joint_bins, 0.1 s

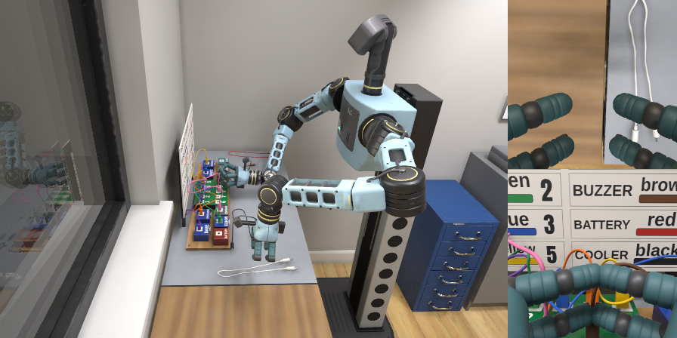R joints 48 34 -103 87 -57 -77 -144, 575 -146 104, 99 0 12, 0 -100 1, 0, tips 19 1 107, 19 10 106, -19 6 110, -19 -6 110. L joints 107 81 -121 112 -97 70 -58, 434 380 135, 12 0 -99, 0 -100 0, 27, tips 19 22 109, 19 -21 109, -19 -22 109, -19 21 109. Torso joints 739. Base. Camera 524 1174 854, -7 -87 -48, -100 6 4

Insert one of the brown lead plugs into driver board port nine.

127 127 128 127 127 128 129 1 128 128 128 128 128 128 128 128 128 128 128 128 128 128 128 128 128 128 128 61 128 128 128 128 128 128 128 128 128 128 128 128 128 128 128 128
